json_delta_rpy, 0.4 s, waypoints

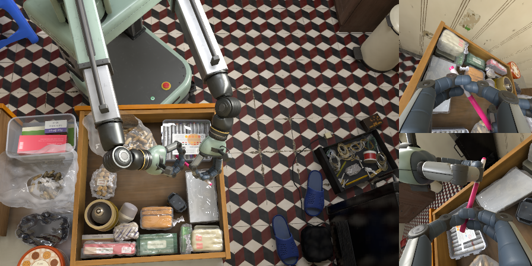R 624 -307 181, 42 64 -64, 37 -77 -52, 0, tips 0 -9 129, 12 -2 127, -12 8 130. L 708 -314 182, 28 -73 -62, -55 -65 52, 0, tips 0 6 130, 12 1 129, -12 -9 131. Camera 813 -567 1268, -18 31 -93, 75 66 8

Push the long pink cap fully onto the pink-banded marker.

{"right": {"position": {"x": -8.1, "y": -0.6, "z": 0.1}, "rotation": {"roll": 0.0, "pitch": 0.1, "yaw": 0.0}, "thumb": {"thumb_x": 0.0, "thumb_y": 2.4, "thumb_z": -0.7}, "index": {"index_x": 0.0, "index_y": 3.4, "index_z": 1.2}, "middle": {"middle_x": 0.0, "middle_y": -8.5, "middle_z": -4.7}}, "left": {"position": {"x": -2.1, "y": 0.2, "z": -0.1}, "rotation": {"roll": -0.1, "pitch": -0.1, "yaw": 0.1}, "thumb": {"thumb_x": 0.0, "thumb_y": -3.7, "thumb_z": -1.1}, "index": {"index_x": 0.0, "index_y": 1.1, "index_z": -1.1}, "middle": {"middle_x": 0.0, "middle_y": 13.2, "middle_z": -9.1}}}
